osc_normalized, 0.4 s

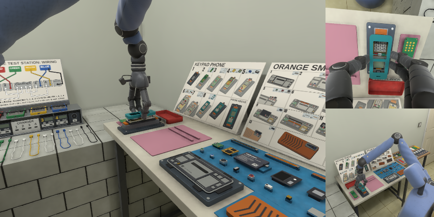R 690 39 69, 0 2 -100, 17 99 2, 46, tips 0 -35 176, 15 33 178, -15 33 178. Base. Camera 209 -685 303, 62 74 -25, 76 -65 -3

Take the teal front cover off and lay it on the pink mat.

[0.081, -0.226, 0.004, 0.004, 0.000, 0.360, 0.59, 0.000, 0.000, 0.000, 0.000, 0.000, 0.000, 0.000, 0.000, 0.000, 0.000, 0.000, 0.000]
